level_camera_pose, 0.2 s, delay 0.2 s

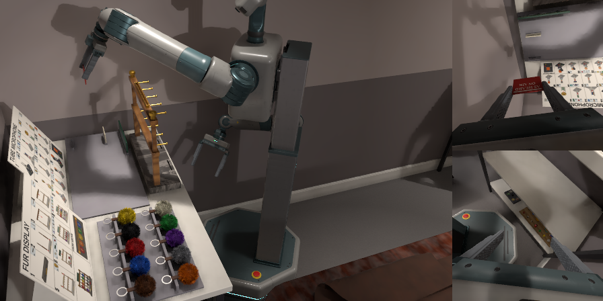R -51 1187 1649, -36 80 -48, -89 -14 44, 128. L -580 684 1639, -49 87 -6, 38 15 -91, 79. Base. Camera 1828, 3 54 84, 100 -5 0
R487797662464580452411486544128 L355671660451587494538515409079 B500500500

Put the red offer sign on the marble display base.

L379648668447585497538520410069
